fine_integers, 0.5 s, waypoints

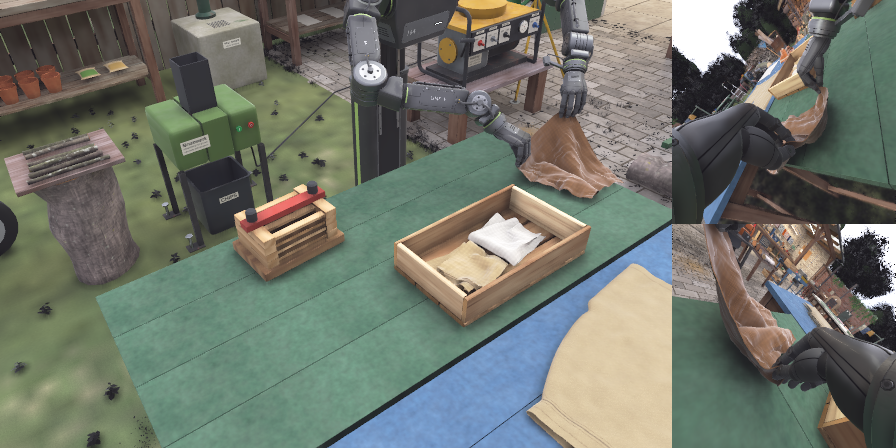R 616 -105 64, 19 9 -98, 87 44 21, 0, tips 14 38 105, 20 45 106, 3 38 105, -11 38 103, -24 39 92. L 598 97 129, 13 -17 -98, -59 78 -22, 0, tips 15 -37 102, 20 -47 105, 4 -45 104, -11 -40 102, -23 -42 92. Base. Camera 1391 -1245 858, -66 44 -60, 59 80 -6
61560,-10521,6352,15843,25606,2729,0,1411,3785,10515,1963,4452,10627,256,3776,10468,-1095,3820,10253,-2354,3945,9200,59765,9667,12903,-9792,28964,-3205,0,1457,-3677,10222,2030,-4698,10514,384,-4517,10446,-1101,-4047,10246,-2303,-4216,9172,0,0,0

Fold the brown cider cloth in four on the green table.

60435,-11099,14045,16611,25547,1928,53,1683,6791,9006,1523,2520,9713,424,3167,10053,-1095,3814,10253,-2346,3941,9200,59179,9945,18715,-10690,28974,-2142,51,1570,-5557,9225,1690,-3374,9944,405,-3896,10128,-1100,-4102,10244,-2268,-4265,9173,-5,5,1
